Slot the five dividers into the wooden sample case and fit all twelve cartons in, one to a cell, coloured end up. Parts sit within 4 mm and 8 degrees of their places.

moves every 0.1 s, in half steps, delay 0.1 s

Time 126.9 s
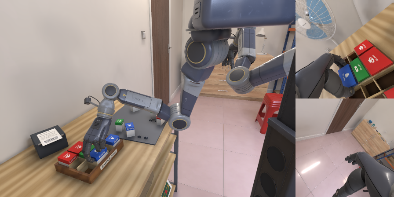C522 R617550493500600500502500600096t515488623i521606624m504606625r487607622l472604602e595550416 L446604378498600501539500592062t515494625i524417626m507417625r490457556l478458551e530584405

L502492500
L503474503500506500500t500501500i500495500m500495500r500502504l500500503
L505458515500514500500t500497500i500503500m500504500r500503510l501502509
L514460554500534502500t500491500i500503500
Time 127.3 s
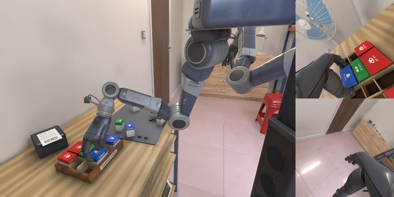C522 R617550493500600500502500600096t515488623i521606624m504606625r487607622l472604602e595550416 L446601379498600501540500592070t515498625i524413626m507413625r490457556l478459551e529583406

L523472595500556502500t500496500r500501506
L528486617500568500500t500497500i500503500
L528494621500568500500t500501500i500499500
L527498621500568500500t500496500i500501500m500502500r500500499l500500499
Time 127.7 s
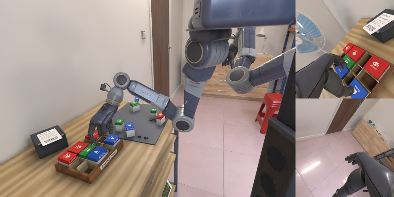C522 R617550493500600500502500600096t515488623i521606624m504606625r487607622l472604602e595550416 L450595397498600501571501571060t515492625i524416626m507417625r490460566l479461560e536586403

L527500621500568500500t500498500i500501500m500501500r500499500l500501500
L527500621500570500500i500501500m500501500
L528498621500568500500t500494499i499504499m500503499r500500499l500500499
L528498621502568500500t500499500i500501500m500501500r500501500l500499500
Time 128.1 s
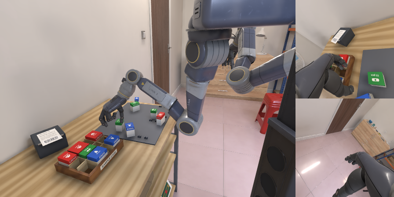C522 R616550493500600500502500600096t515488623i521606624m504606625r487607622l472604602e595550416 L456595424498600501597501525057t515490625i524417626m507419625r490459566l479461560e541587400

L527498621502568500500m500499500r500500501
L527498621502568500500l500500501
L527498621502568502500m500498500
L526498619500568502500
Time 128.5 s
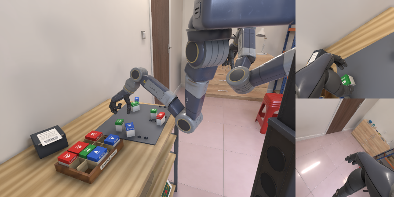C522 R617550493500600500502500600096t515488623i521606624m504606625r487607622l472604602e595550416 L462595452500600501596501474055t515488625i524418626m507419625r490460566l479460559e540586404

L526498619500568500500
L527496621500568500500
L525496622500568500500
L525498622502568500500
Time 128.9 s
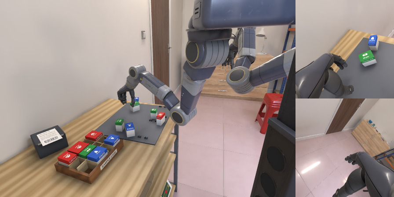C522 R617550493500600500502500600096t515488623i521606624m504606625r487607622l472604602e595550416 L468595479500600501570500429056t515489625i524418626m507418625r490459566l479461560e535582413

L524498620502568500500
L525502615500566502500
L524506607500562502500
L517512578502544500500
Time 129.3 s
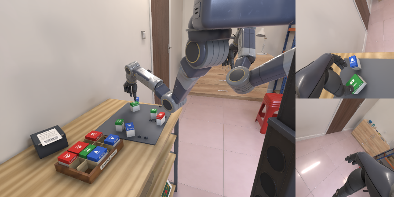C522 R617550493500600500502500600096t515488623i521606624m504606625r487607622l472604602e595550416 L474596506500600500525500403056t515489625i524418626m507418625r490459566l479461560e526571427

L508514545502526500500
L504510520502512500500
hold
hold
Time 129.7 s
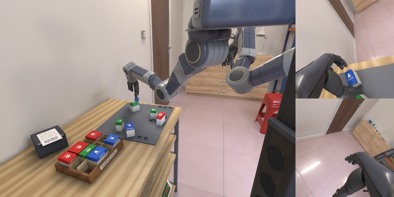C522 R617550493500600500502500600096t515488623i521606624m504606625r487607622l472604602e595550415 L476599518500600499501499400056t515489625i524418626m507418625r490459566l479461560e521563433

hold
L501504496500500500500
L501512496
L501520496
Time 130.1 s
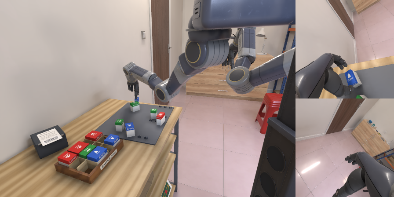C522 R617550493500600500502500600096t515488623i521606624m504606625r487607622l472604602e595550415 L476599518500600500501500400056t515489625i524418626m507418625r490459566l479461560e521563433

L501524496t500496500i500504500m500504500
L501520496i500505500m500505500
L502512498t500495500i500505500m500505500
L502506498t500496500i500506500m500505500
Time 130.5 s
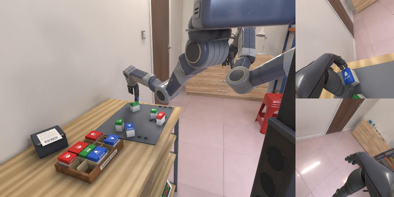C522 R617550493500600500502500600096t515488623i521606624m504606625r487607622l472604602e595550416 L476604518501600500501500400050t515486625i524421626m507421625r490459566l479461560e521564432

Lt500496500i500506500m500505500
Lt500496500i500506500m500505500
Lt500498500i500502500m500501500
Lt500493499i499503499m500501499r500500498l500500499
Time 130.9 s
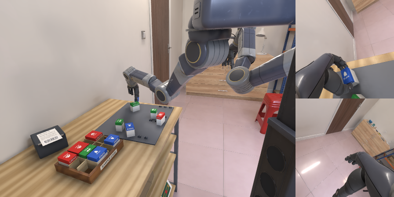C522 R617550493500600500502500600096t515488623i521606624m504606625r487607622l472604602e595550416 L476605518501600500501500400043t515484625i524427626m507426625r490459566l479461560e521564432

Lt500490498i499504499m500502499r500500497l501500497
hold
Lt501490498i500507499m500505499r500500497l501499497
Lt501491499r500500497l501500497
L503492497
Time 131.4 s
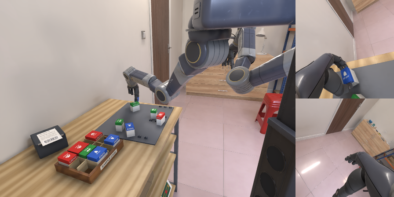C522 R617550493500600500502500600096t515488623i521606624m504606625r487607622l472604602e595550416 L476605518501600500501500400041t515482624i524427626m507426625r490459563l479460556e521564432

L503474497i499506499r500500497l500500498
L501448496e503490512
L499420484500496500500t502490499r500500497l500500498e505490511
L496408464502490500500
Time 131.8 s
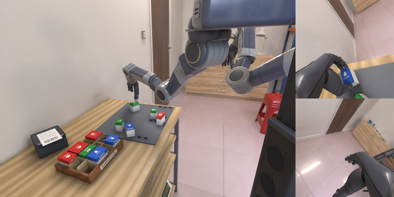C522 R616550493500600500502500600096t515488623i521606624m504606625r487607622l472604602e595550416 L476598517500600500502500400041t515483624i524427626m507426625r491460559l479460554e521564433

L488434427502482500500r499499498l500499498
L480474392502472498500
L477494374503468497500
L476500372503468497500r500499499l500499499
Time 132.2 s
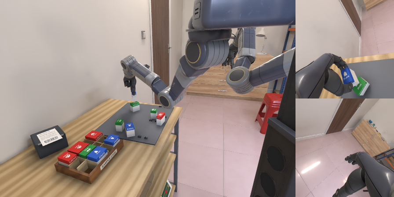C522 R617550493500600500502500600096t515488623i521606624m504606625r487607622l472604602e595550416 L472587499501600502518502402041t516483625i524427626m507427625r490459557l479459552e524569428

L477500374502468498500
L478500374501468496500
L478500372501466496500t500490499r500499499
L476500372501466496500
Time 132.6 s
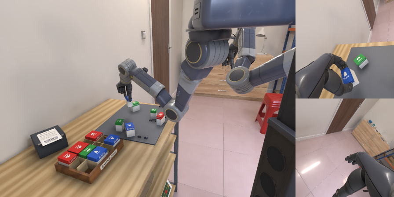C522 R617550493500600500502500600096t515488623i521606624m504606625r487607622l472604602e595550416 L467587472502600505542504409041t516483625i524427626m507427625r490458556l478458551e529579415

L477500374501468496500
L477502374501468496500
L477502374503468495500
L477500374503468495500
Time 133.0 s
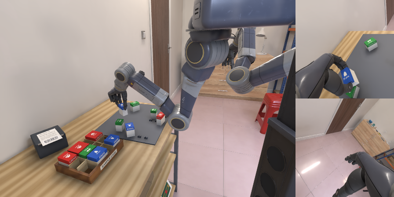C522 R617550493500600500502500600096t515488623i521606624m504606625r487607622l472604602e595550416 L462587445503600508563504423041t515483625i524427626m507427625r490458556l478458551e532584406

L478498374501468496500
L478498374501468496500
L477500376501468496500
L477500378501468494500
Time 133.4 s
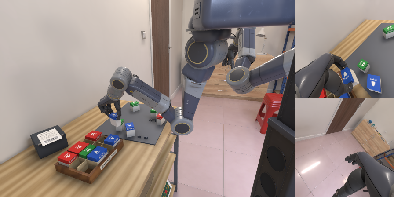C522 R617550493500600500502500600096t515488623i521606624m504606625r487607622l472604602e595550416 L456587417504599511580503441041t515483625i524427626m507427625r490458556l478458551e532586400

L478500380501468494500
L480502388501472496500
L486510417500482498500
L493516450500492498500
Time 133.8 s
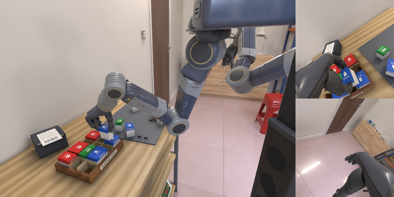C522 R616550493500600500502500600096t515488623i521606624m504606625r487607622l472604602e595550416 L451588393505599514592501460041t515483625i524427626m507427625r490458556l478458551e525585399

L499512478
hold
hold
Lt502490498m499504499
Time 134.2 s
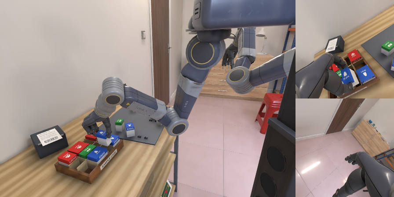C522 R617550493500600500502500600096t515488623i521606624m504606625r487607622l472604602e595550416 L451590389506599514592500461041t515483625i524427626m507427625r490458556l478458551e524585398

hold
L502504500
L502508500
L502510498
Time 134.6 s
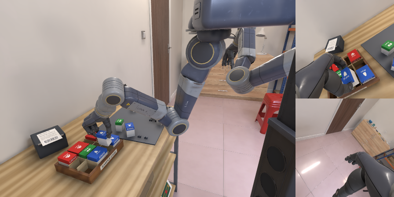C522 R617550493500600500502500600096t515488623i521606624m504606625r487607622l472604602e595550416 L451591389506599513592500461041t516483624i524427626m506427625r490458556l478458551e524585398

L500510498
L502510498
L502510498500498500500
L502508498
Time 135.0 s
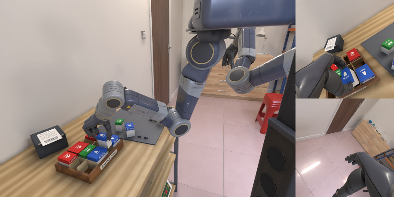C522 R617550493500600500502500600096t515488623i521606624m504606625r487607622l472604602e595550416 L451593389506599513592500461041t516483624i524427626m506427625r490458556l478458551e526585397

L500508498
L498506498t500490499
L495504497
L498504498498500502500
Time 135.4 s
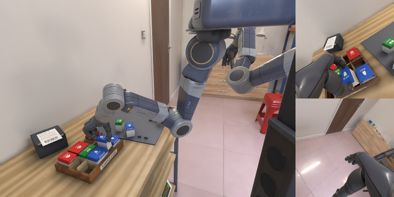C522 R617550493500600500502500600096t515488623i521606624m504606625r487607622l472604602e595550416 L450595389506599513593500462041t516483624i524427626m506427625r490458556l478458551e528586396

L502506502493500504500
L505506505489500505500
L505506505489500505500
L507508505491500504500
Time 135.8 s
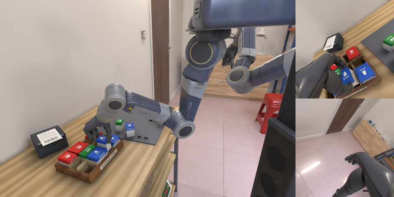C522 R617550493500600500502500600096t515488623i521606624m504606625r487607622l472604602e595550416 L450597389503600507593500462041t515483624i524427626m506427625r490458556l478458551e530587396

L505510505491500504500
L505510503491500504500
L504508501
L503508497
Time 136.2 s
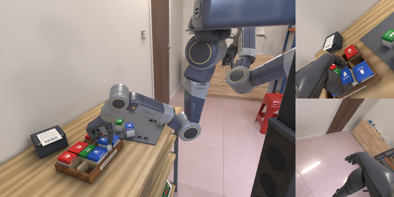C522 R617550493500600500502500600096t515488623i521606624m504606625r487607622l472604602e595550416 L451599390501600500593499462041t515483624i524427626m506427625r490458556l478458551e536588393

L502510498
L502510498
L502510500
L502510500
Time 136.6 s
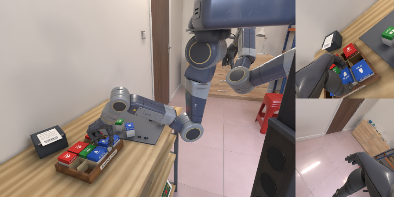C522 R617550493500600500502500600096t515488623i521606624m504606625r487607622l472604602e595550416 L451602390501600500593500462041t515483624i524427626m506427625r490458556l478458551e537588392

L502510498
L502510498
L502506498
L502502498
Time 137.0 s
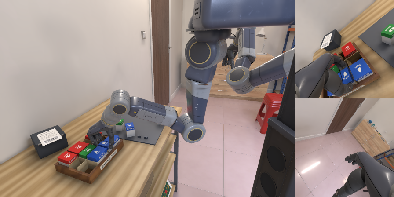C522 R617550493500600500502500600096t515488623i521606624m504606625r487607622l472604602e595550416 L451604390501600500592499462041t515483624i524427626m506427625r490458556l478458551e539589391

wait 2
Lt500493499i500504499m500503499
L502496498t500498500i500501500m500501500
Lt500501500i500499500m500499500
Lt500502500i500498500m500498500
